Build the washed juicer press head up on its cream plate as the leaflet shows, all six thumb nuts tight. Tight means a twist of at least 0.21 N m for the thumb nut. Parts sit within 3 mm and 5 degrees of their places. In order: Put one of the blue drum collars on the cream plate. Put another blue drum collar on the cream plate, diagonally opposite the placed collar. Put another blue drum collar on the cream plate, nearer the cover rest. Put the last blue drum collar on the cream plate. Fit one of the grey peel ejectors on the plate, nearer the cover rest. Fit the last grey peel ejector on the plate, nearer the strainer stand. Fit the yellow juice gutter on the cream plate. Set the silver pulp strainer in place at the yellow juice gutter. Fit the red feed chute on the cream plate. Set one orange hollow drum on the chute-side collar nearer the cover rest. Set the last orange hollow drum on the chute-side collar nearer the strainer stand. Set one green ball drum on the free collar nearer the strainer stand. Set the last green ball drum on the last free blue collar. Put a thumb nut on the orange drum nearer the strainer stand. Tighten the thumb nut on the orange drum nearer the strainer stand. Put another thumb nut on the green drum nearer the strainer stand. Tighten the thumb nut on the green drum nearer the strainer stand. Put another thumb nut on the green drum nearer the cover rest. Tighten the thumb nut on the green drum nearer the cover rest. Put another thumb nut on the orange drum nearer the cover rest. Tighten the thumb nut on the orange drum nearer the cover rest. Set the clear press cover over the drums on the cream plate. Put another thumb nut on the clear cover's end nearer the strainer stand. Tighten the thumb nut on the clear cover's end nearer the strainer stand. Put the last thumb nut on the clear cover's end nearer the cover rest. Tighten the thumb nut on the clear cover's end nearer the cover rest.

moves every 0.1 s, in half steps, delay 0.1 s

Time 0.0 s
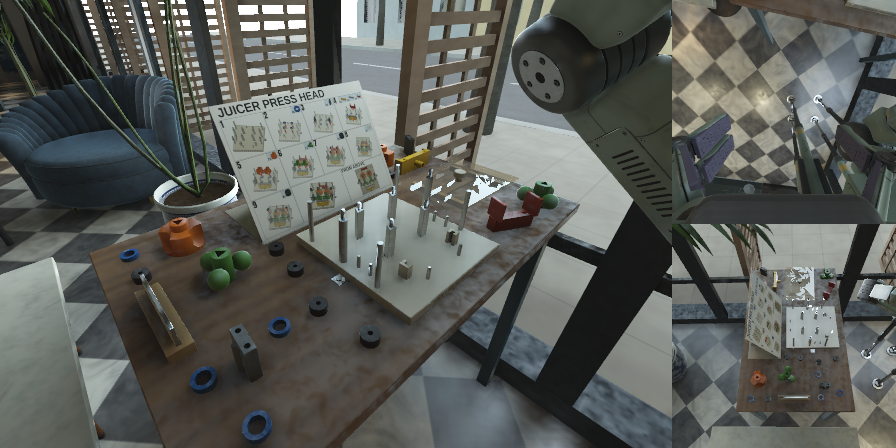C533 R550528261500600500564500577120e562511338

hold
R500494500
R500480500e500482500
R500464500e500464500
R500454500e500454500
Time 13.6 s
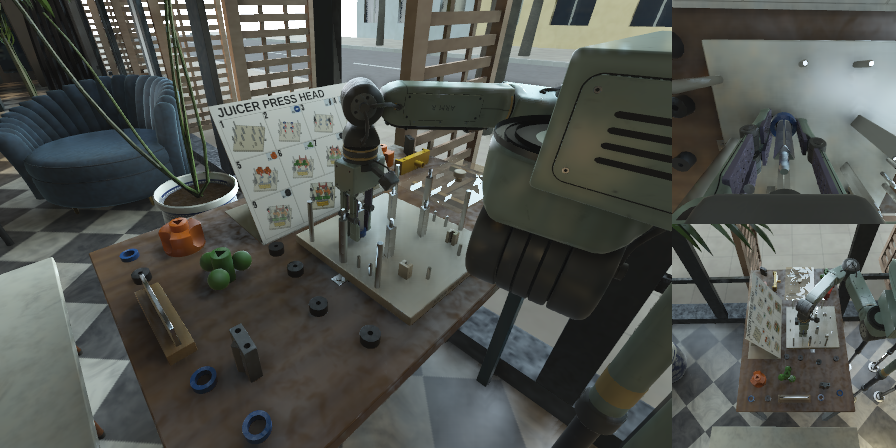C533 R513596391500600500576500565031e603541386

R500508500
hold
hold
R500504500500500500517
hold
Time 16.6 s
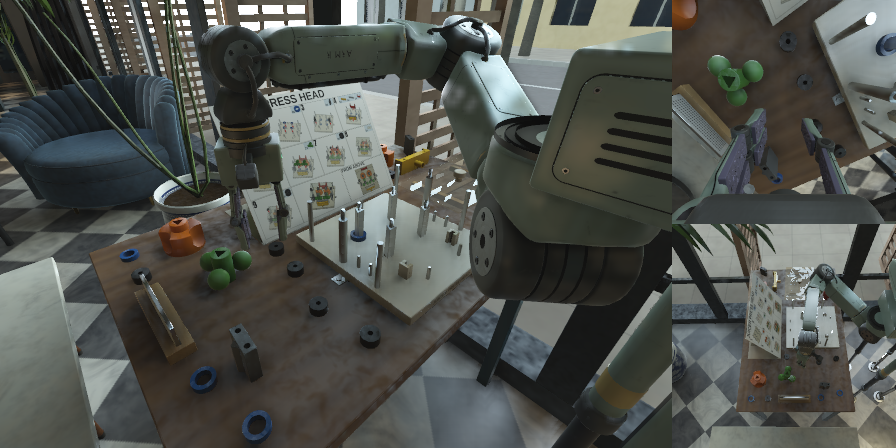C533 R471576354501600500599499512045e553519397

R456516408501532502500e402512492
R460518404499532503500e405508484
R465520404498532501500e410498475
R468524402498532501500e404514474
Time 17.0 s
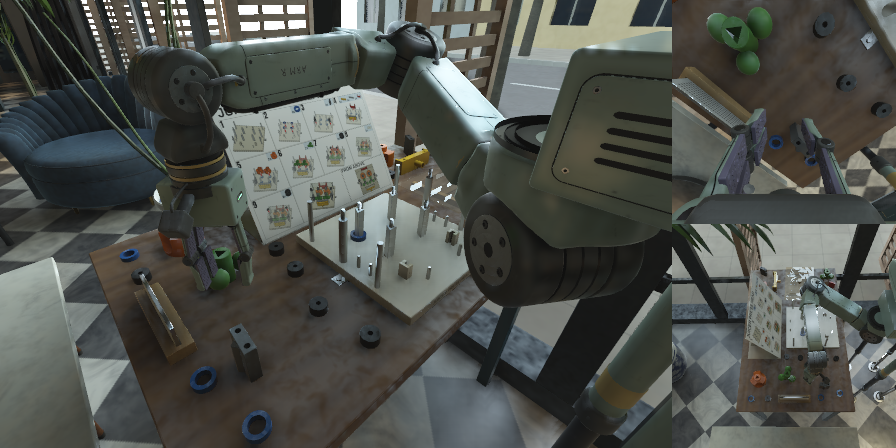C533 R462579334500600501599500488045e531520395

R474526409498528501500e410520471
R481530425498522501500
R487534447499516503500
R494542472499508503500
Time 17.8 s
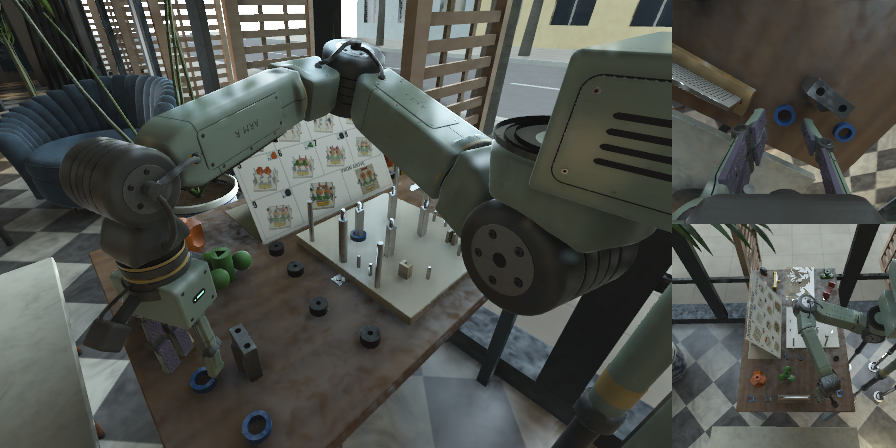C533 R456595314500600500595500467045e508525387

R500510500
R501504502
R501502502
R500504500
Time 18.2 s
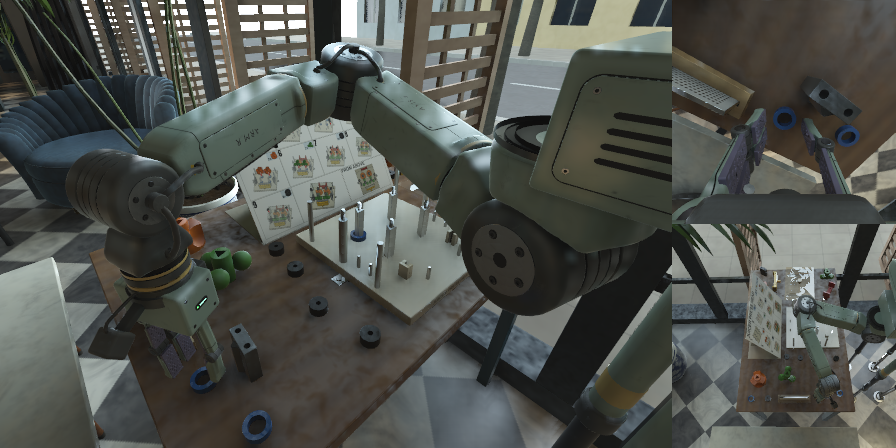C533 R456597314500600500595500467045e508526387

hold
hold
hold
R500508500
R500514500
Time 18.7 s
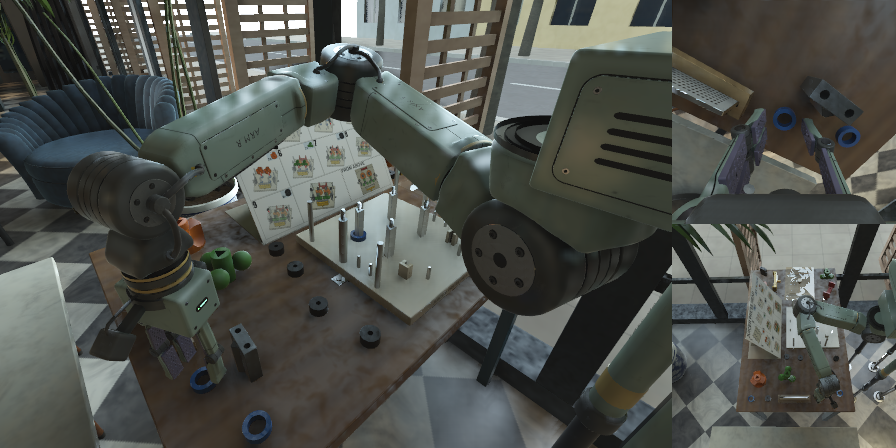C533 R456598314500600500595500467045e507526387

R502522499
R501524497
R499518498
R500512500
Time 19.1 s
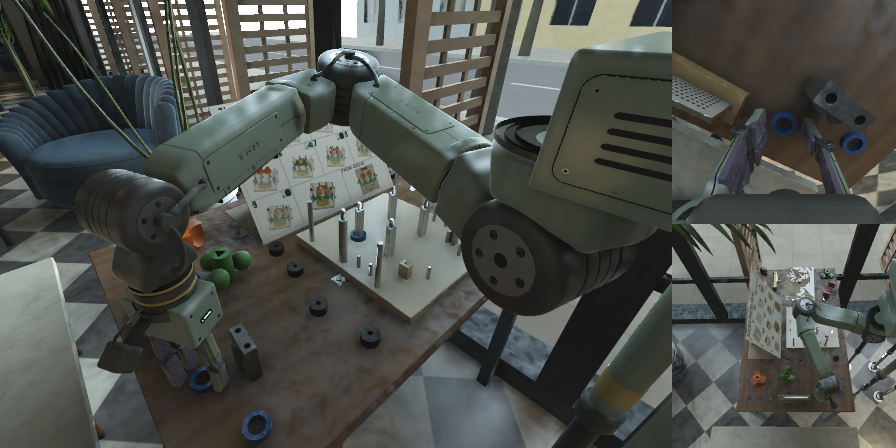C533 R456602313500600500595500468045e507528387

hold
hold
hold
R500500500500500500478
hold
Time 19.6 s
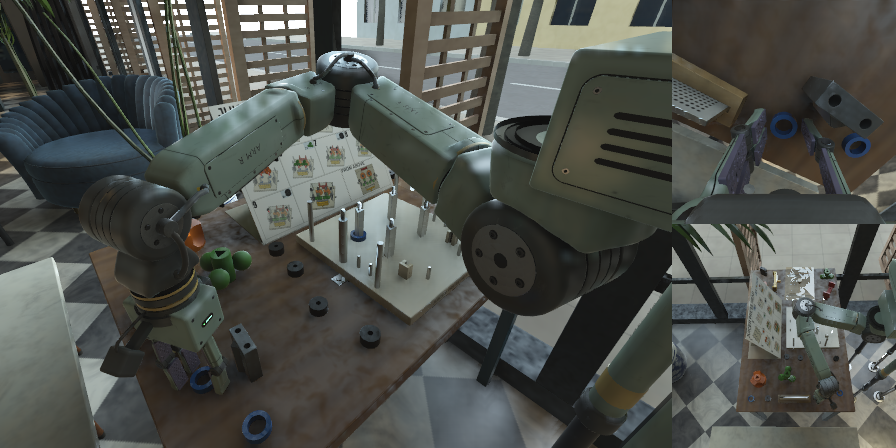C533 R456603313500600500595500467045e506529387

hold
hold
hold
hold
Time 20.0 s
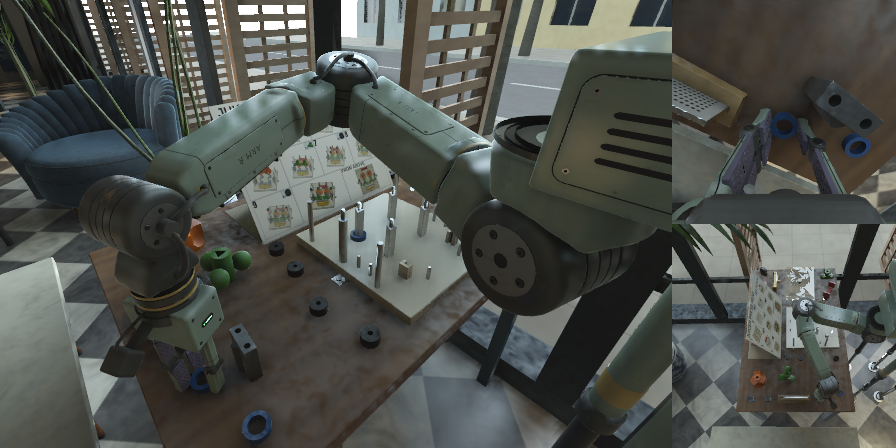C533 R456603313500600500595500467031e506529387

hold
R500500500500500500490
R500498500
R500492500
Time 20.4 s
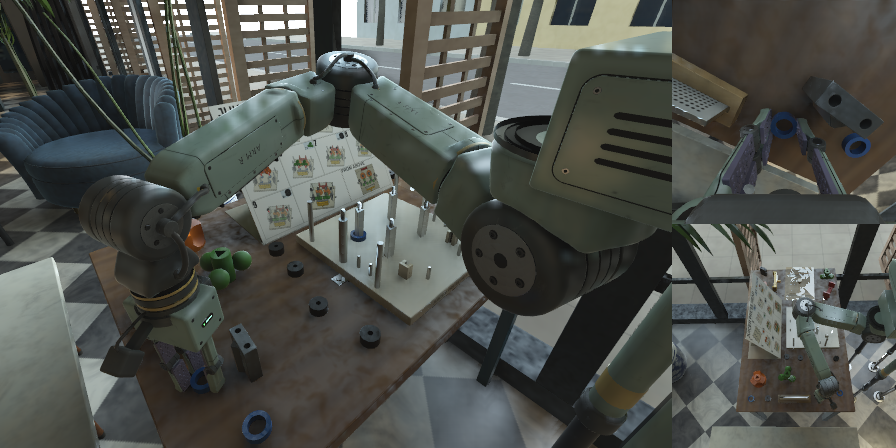C533 R456603313500600500595500467031e506529387

R500486500
R500478500
R498478501
R498482501
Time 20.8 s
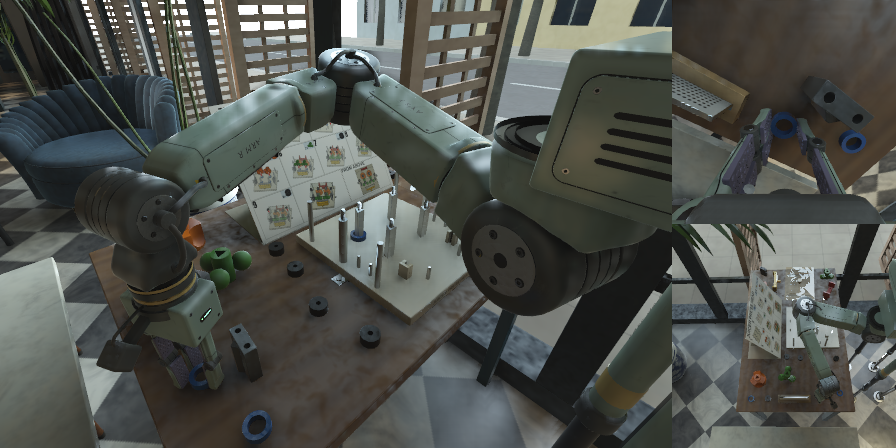C533 R456600313500600500595500467031e507528387

R500490500
hold
hold
R500500500
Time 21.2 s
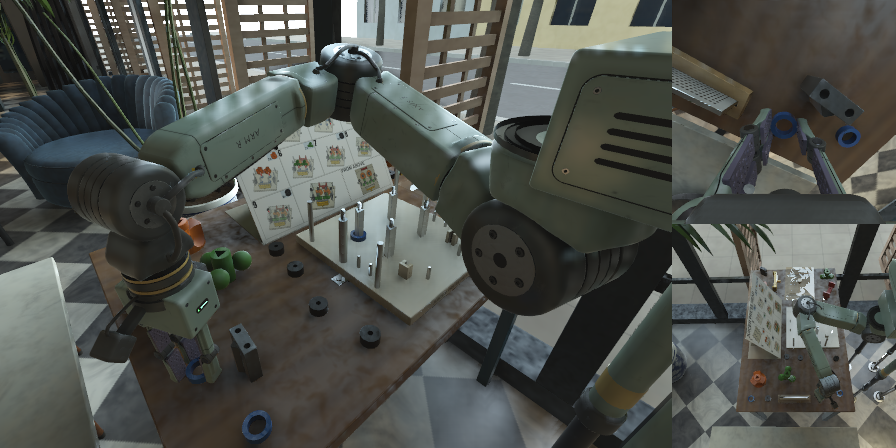C533 R456598313500600500595500467031e507526387

hold
R500492500
R500482500
R502460504
R505436506
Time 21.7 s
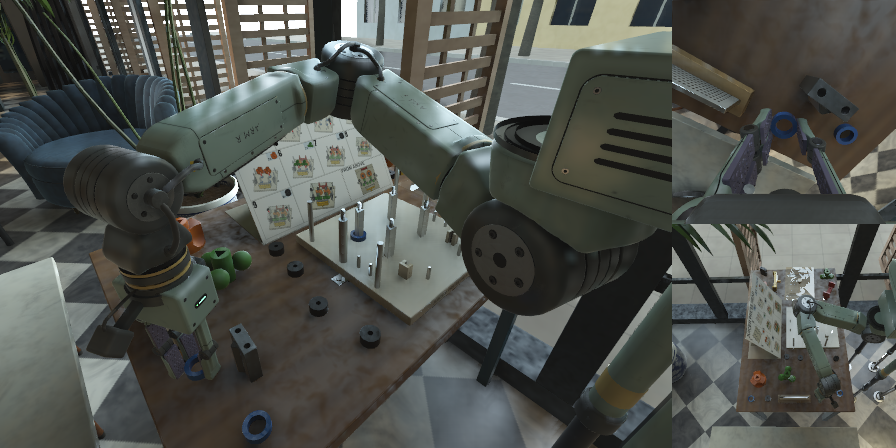C533 R456595314500600500595500467031e508525387

R515422519
R532422540
R547430560
R558444573
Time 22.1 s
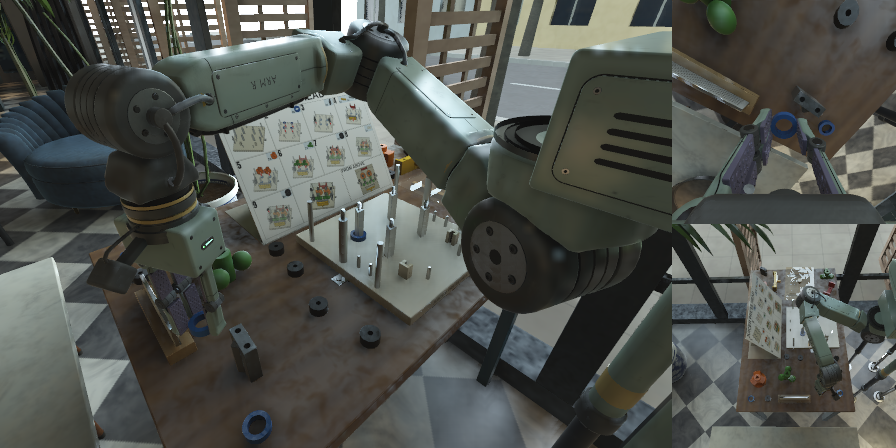C533 R461579320499600500595501468031e516519389

R564458576
R566468577
R570476580
R572480581
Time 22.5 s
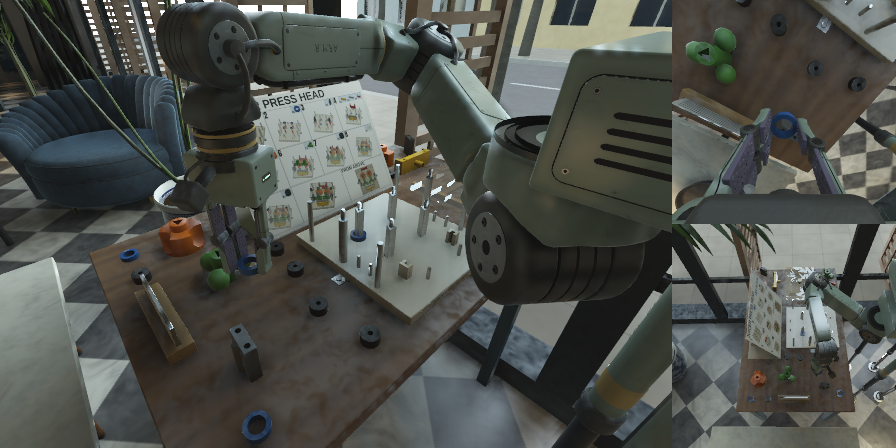C533 R475570336499600500595501468031e538520396

R573484579
R578488579e625510493
R579494576e630502480
R583496574e634496465
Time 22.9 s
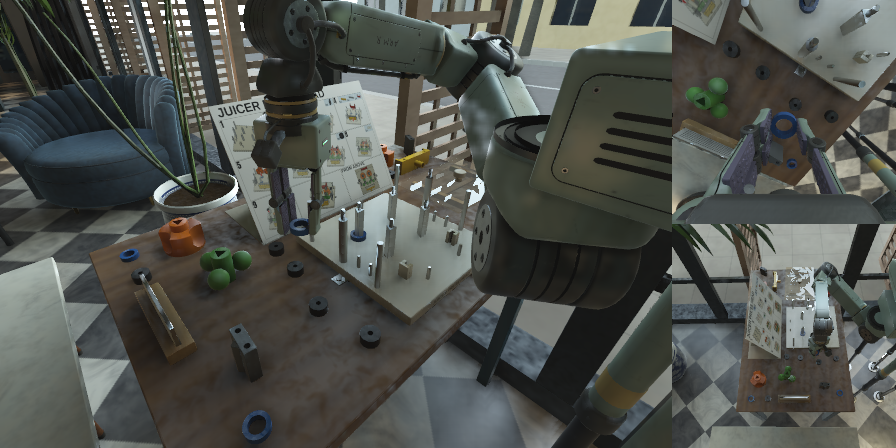C533 R491566353500600500595500468031e564525398

R583498570e632492453
R585500566e623498446
R586502564e611504440
R586504562e605502432
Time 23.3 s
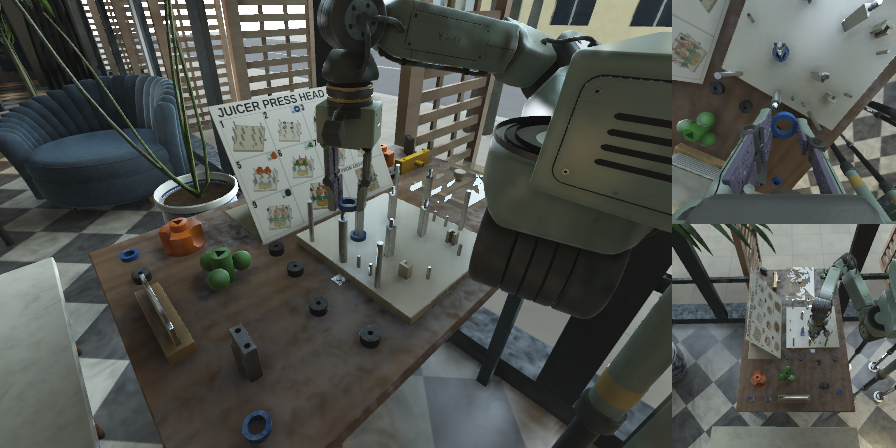C533 R509566368499600500595500468031e593525388

R584508558e595494424
R582510555e583500427
R580512549e571496425
R572514542e557504437
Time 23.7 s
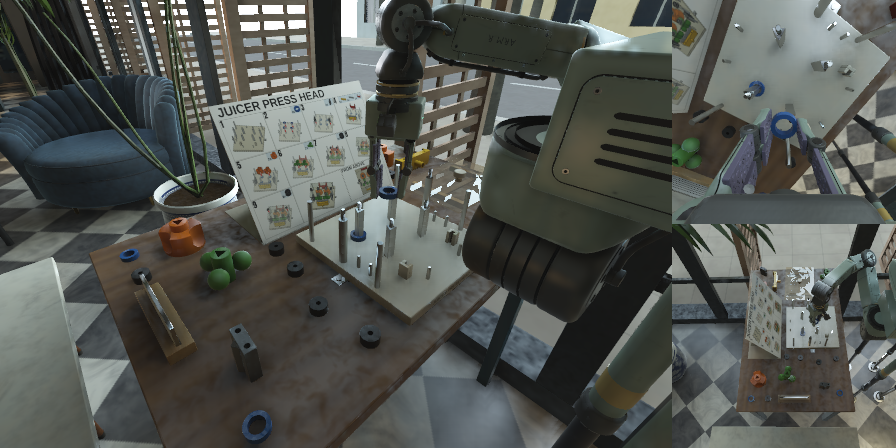C533 R528568381500600500595500468031e614526373

R563514537e542514452
R555516534e536504453
R548520528e527494454
R541522523e522504466
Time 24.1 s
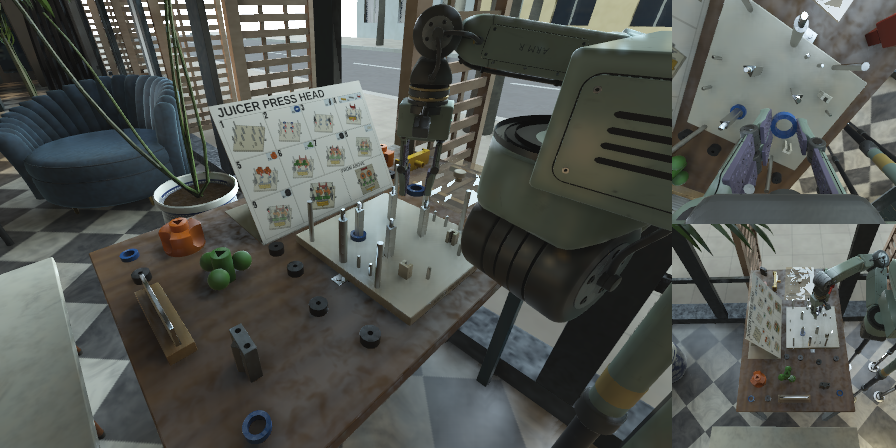C533 R541571388500600500595500467031e624527360

R530524517
R516526510
R505526502
R500522500
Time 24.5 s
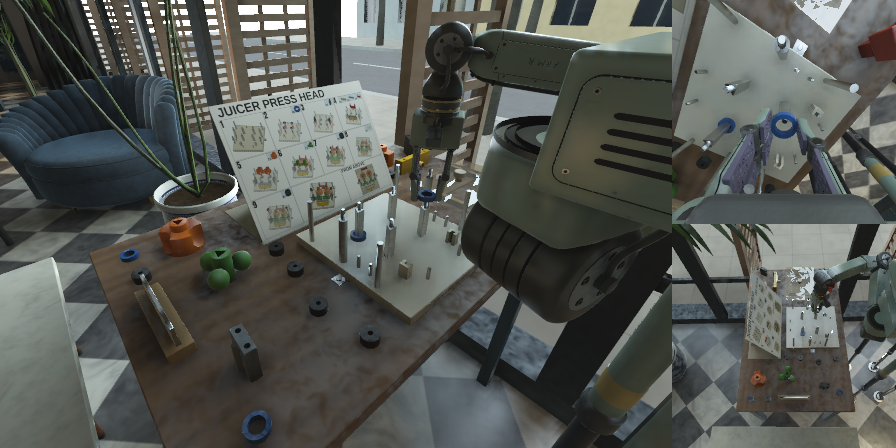C533 R546577392500600500595500467031e628529355

R500514500
R500506500
R500504500
hold
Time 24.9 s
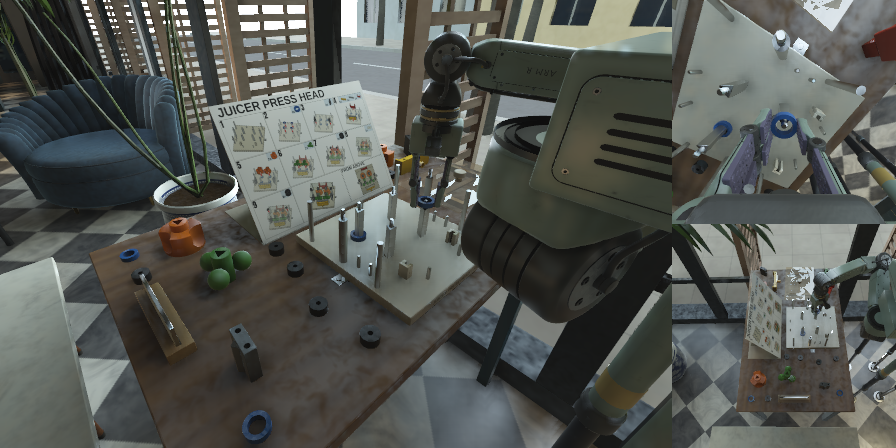C533 R547580391500600500595500468031e628531355

R500502500
hold
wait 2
R500504500
R500508500
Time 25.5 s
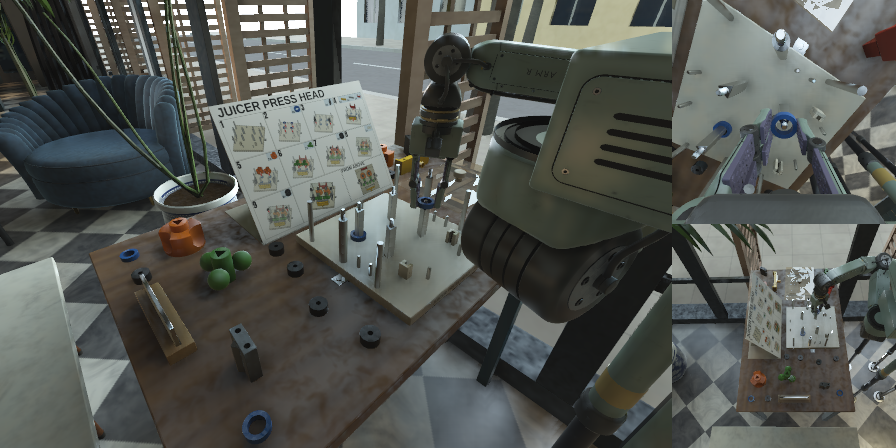C533 R547580391500600500595500467031e629531355

R500510500
R500510500
R500510500
R500508500
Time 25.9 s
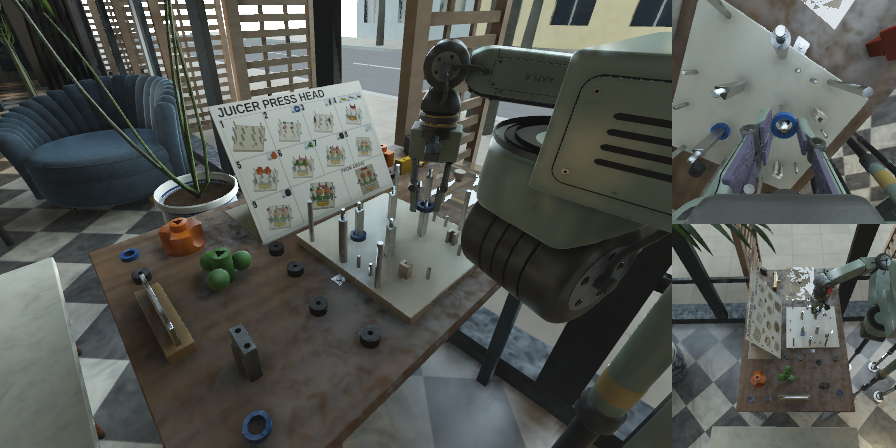C533 R547582391500600500595500467031e629532356

hold
R500502500
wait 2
R500508500
R500518500
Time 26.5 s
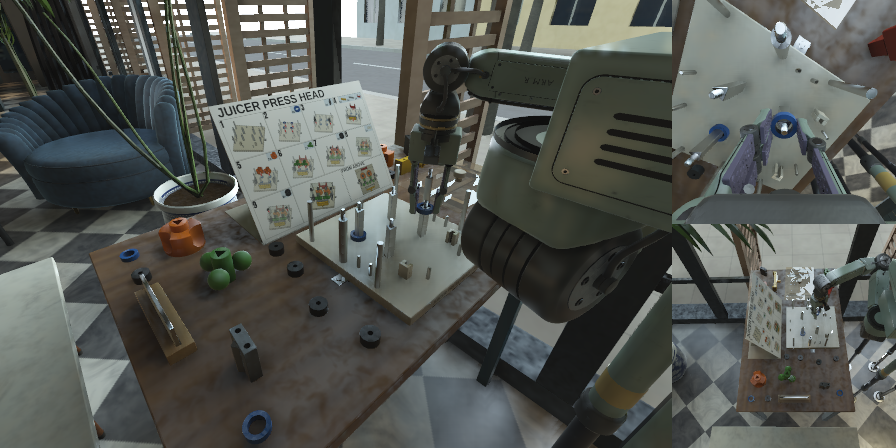C533 R546583391500600500595500467031e629533356

R500532500
R500544500
R500548500
R500544500
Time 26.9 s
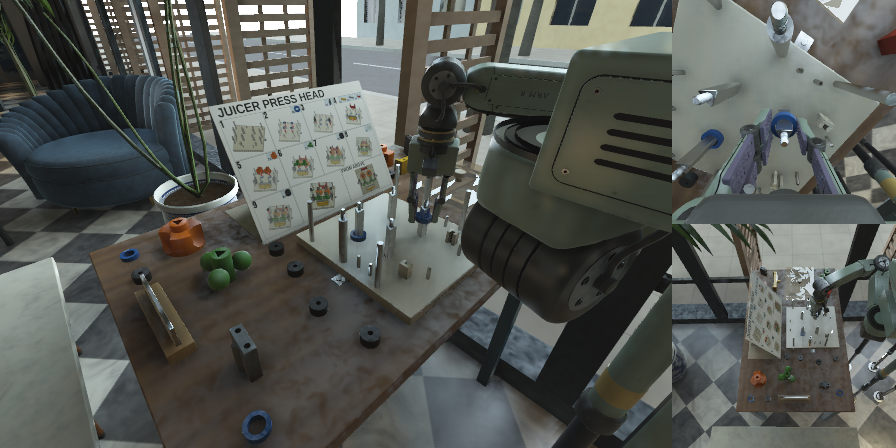C533 R546590391500600500595500467031e629536356

R500534500
R500524500
R500516500
hold
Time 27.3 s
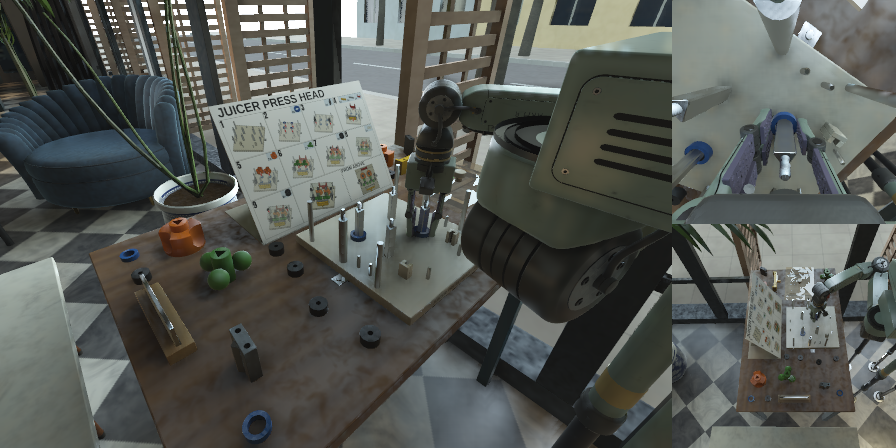C533 R546598392500600500595500467031e630540356

R500504500
hold
hold
R500504500500500500517
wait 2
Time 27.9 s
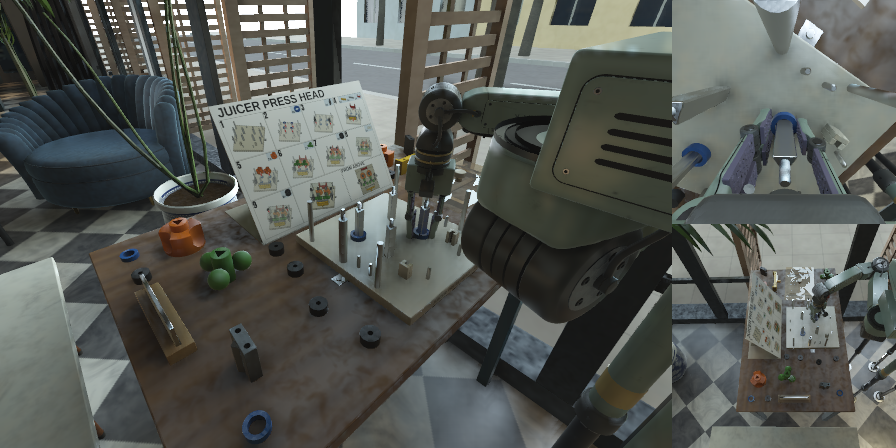C533 R546598391500600500595500467031e630540356

R500502500
hold
hold
hold
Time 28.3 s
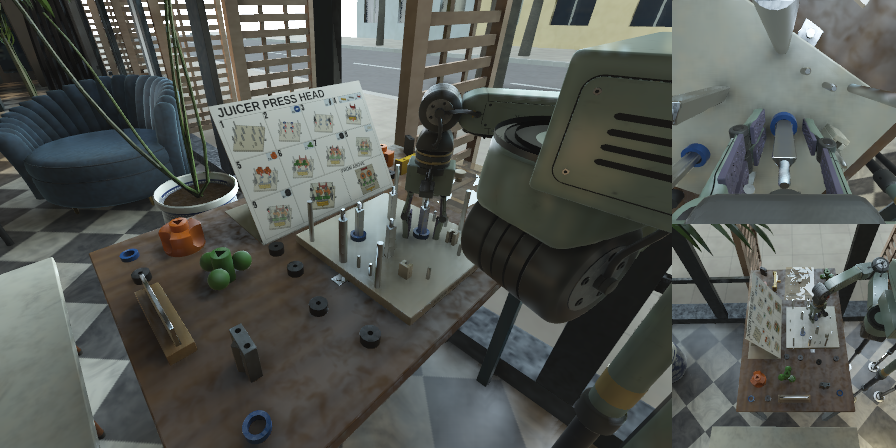C533 R547599391500600500595500467048e630541356

hold
R500488500
R500472500500500500508
R500444500
R500422500
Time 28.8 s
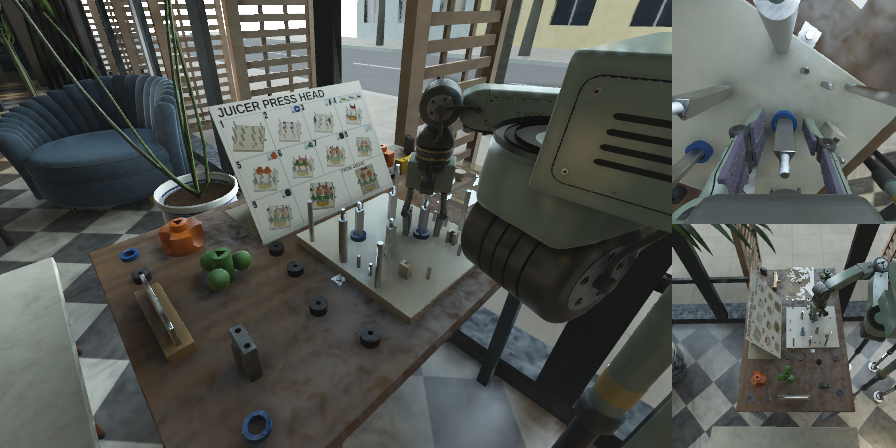C533 R546596391500600500595500468048e630539356

R498418501
R494420501
R473432499
R446446496
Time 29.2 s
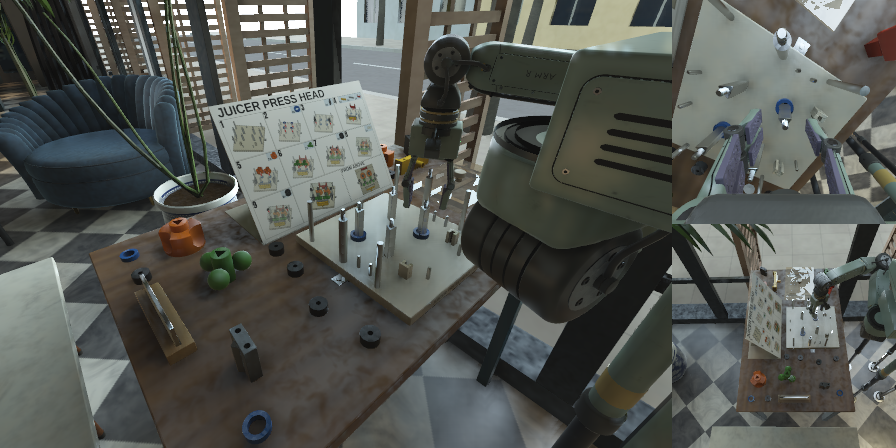C533 R546578391500600501595500467056e628531356

R419460495e441446558
R401474495
R394486494
R394492494
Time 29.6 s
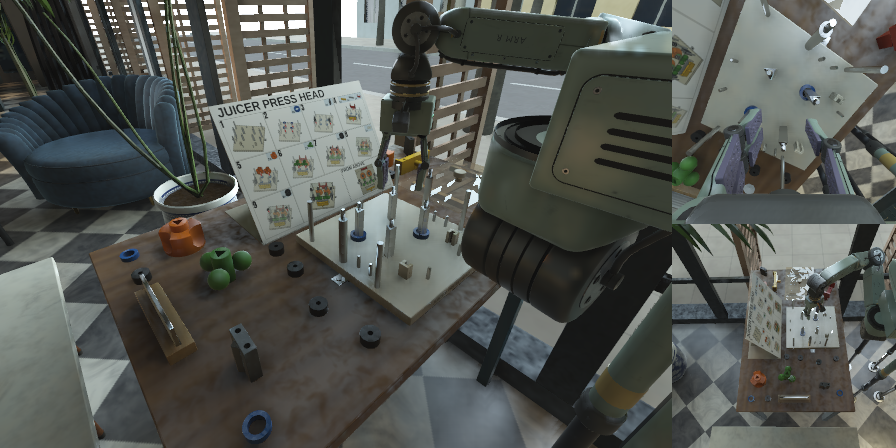C533 R530569391500600500595500468056e616520368

R389496494e404496579
R391502493e402508574
R389506494
R392506495e397506554
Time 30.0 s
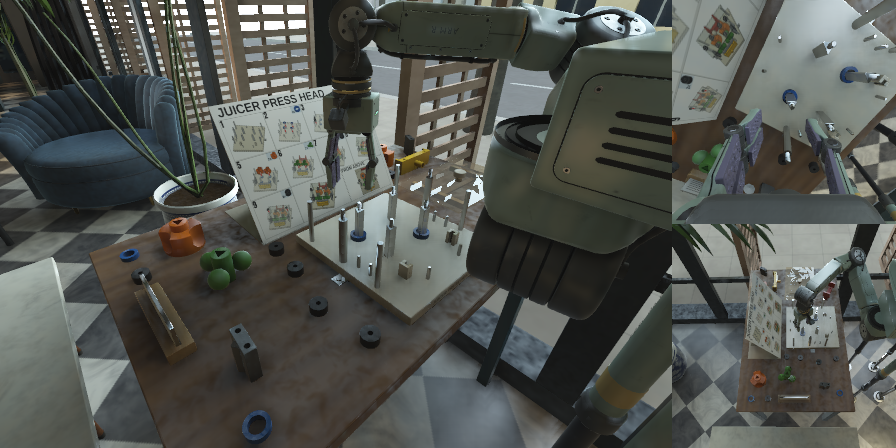C533 R506568389501600500595499468056e595517384

R391508493e393522554
R391514493
R394514494
R390514495
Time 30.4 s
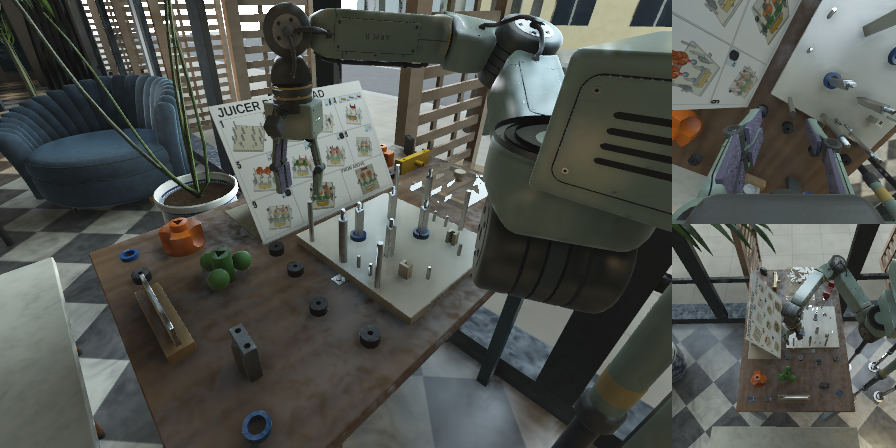C533 R482570388501600500595499467056e572518394

R392516495
R390518495
R395518496
R395520496
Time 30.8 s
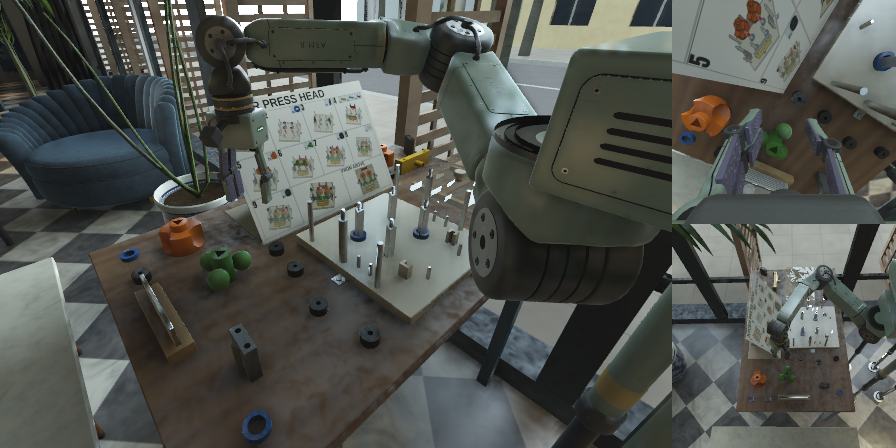C533 R459573386501600500595499467056e548519397

R393524496
R393526496
R393526496
R393528496
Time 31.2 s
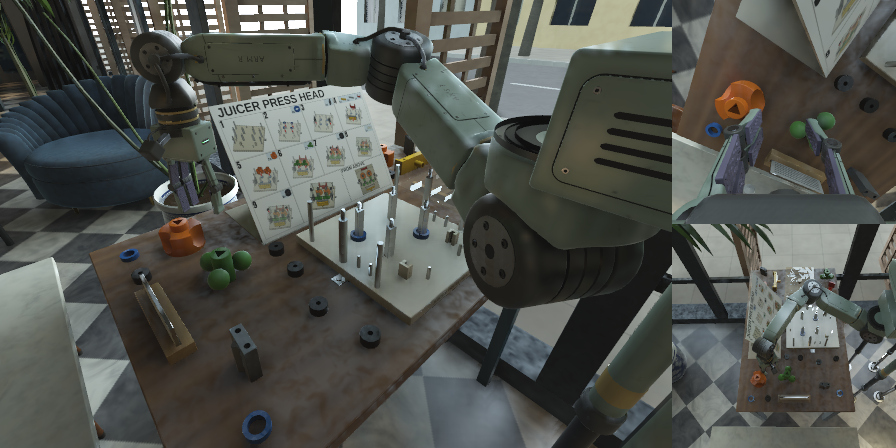C533 R435578385501600499595499467056e525523394

R395532496
R399534496
R406536497
R419536500
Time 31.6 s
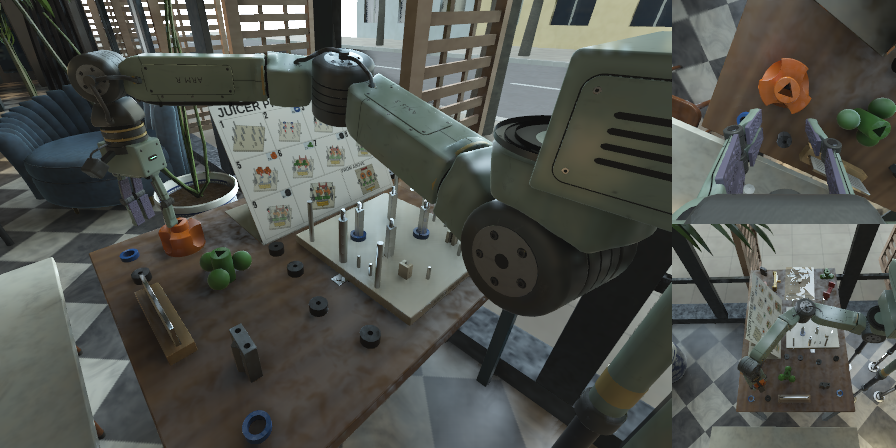C533 R412584383501600499595499467056e502529385

R432538500
R447538500
R466534502
R480532505
